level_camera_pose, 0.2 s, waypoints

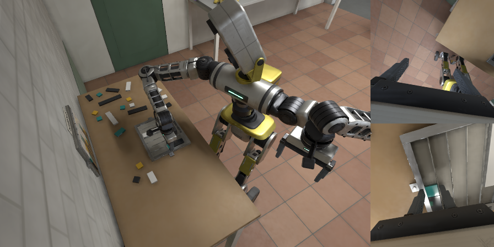R -131 945 680, 0 100 1, -47 0 88, 38. L 302 598 342, 0 100 0, -72 0 69, 110. Base. Camera 975, -4 75 66, 100 5 0
R467736420500600501453500588038 L576649336500600500428500569110 B500500500

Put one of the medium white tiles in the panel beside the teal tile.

R467736420500600501453500588044
